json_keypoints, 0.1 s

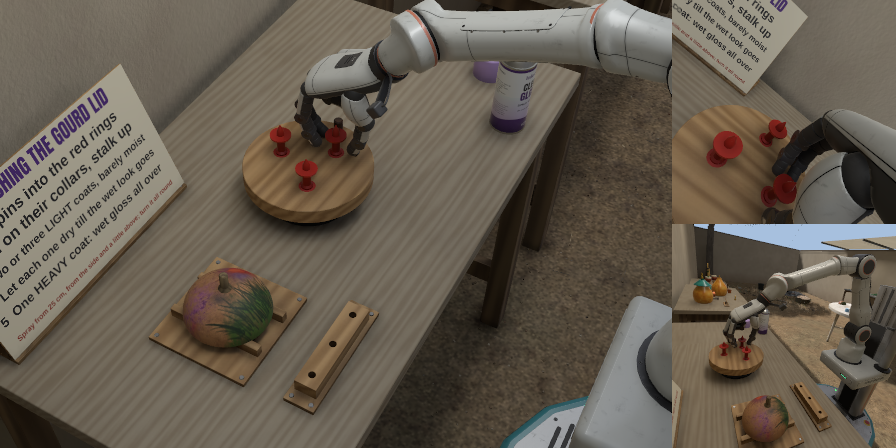R 711 -64 903, 2 -7 -100, 100 0 2, 42, tips 21 35 176, 34 98 178, 9 98 178, -14 57 94, -30 55 84. Base. Camera 167 902 1920, 33 -58 -74, -87 -49 0
{"arm": {"points": [708.1, -56.3, 1022.4, 680.0, -64.5, 902.0, 742.1, -64.3, 903.5], "thumb": [21.3, 34.7, 176.5], "index": [34.0, 98.0, 177.9], "middle": [8.9, 98.1, 178.0], "ring": [-13.8, 57.2, 93.6], "little": [-30.4, 55.1, 84.3]}, "base": [0.0, 0.0, 0.000]}

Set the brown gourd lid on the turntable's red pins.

{"arm": {"points": [708.4, -50.7, 1042.3, 676.5, -59.0, 921.7, 746.3, -58.8, 923.5], "thumb": [21.3, 30.7, 176.5], "index": [34.0, 101.8, 177.9], "middle": [8.9, 102.0, 178.0], "ring": [-13.8, 57.2, 93.5], "little": [-30.1, 54.9, 83.9]}, "base": [0.1, 0.0, 0.000]}
